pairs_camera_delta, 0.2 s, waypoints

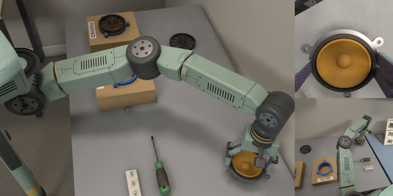R 290 185 909, -1 64 77, -97 -20 15, 99. Base. Camera 873, 0 -64 -77

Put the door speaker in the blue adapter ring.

position x=-20 y=-25 z=-4 rotation rx=+0.0 ry=-1.2 rz=-2.2 grip=-10 | base forward=+0 left=+0 turn_left=+0.0
